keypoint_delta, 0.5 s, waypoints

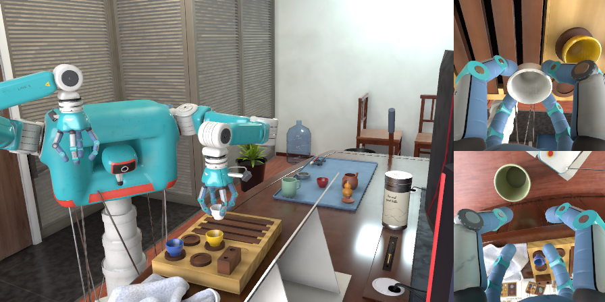R -413 284 1028, 0 100 1, 98 0 21, 51, tips 0 -32 123, 32 0 123, 0 32 123, -32 0 123. L -38 446 1018, 0 100 1, 36 1 -93, 40, tips 0 27 122, 26 0 122, 0 -27 122, -27 0 122. Base. Camera 564, -1 26 96, 100 3 0

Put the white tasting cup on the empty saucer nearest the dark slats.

R500500500495500500504499502t500500501i500500500m500500500r500500500 L421521463494499511506500484t500488496i485500494m500517493r517500493 B500500500
